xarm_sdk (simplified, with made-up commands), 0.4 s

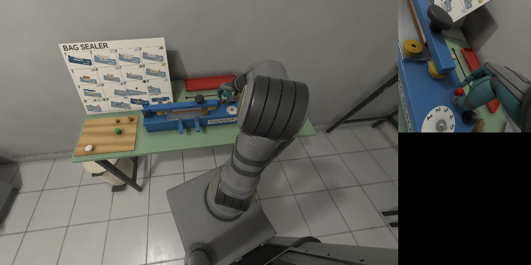R 414 -185 863, 0 0 -100, 98 21 0, 14, tips 13 20 105, 13 59 106, 5 36 61. Base. Head -25 57. Camera 3 129 1374, 49 -23 -84, -42 -91 0
arm.set_servo_cartesian([414.4, -185.0, 862.7, -179.9, 0.1, 102.0])
arm.set_gripper_position(153)
arm.move_thumb(13.1, 20.4, 104.6)
arm.move_index(12.8, 58.7, 105.6)
arm.move_middle(5.3, 36.3, 61.5)
base.move(0.0, 0.0, 0.0)
head.move(-25.0, 57.1)

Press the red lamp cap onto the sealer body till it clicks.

arm.set_servo_cartesian([414.9, -182.9, 882.5, -180.0, 0.1, 101.5])
arm.set_gripper_position(288)
arm.move_thumb(13.1, 9.5, 104.6)
arm.move_index(12.7, 69.6, 104.6)
arm.move_middle(5.3, 36.9, 62.4)
base.move(0.1, 0.0, 0.0)
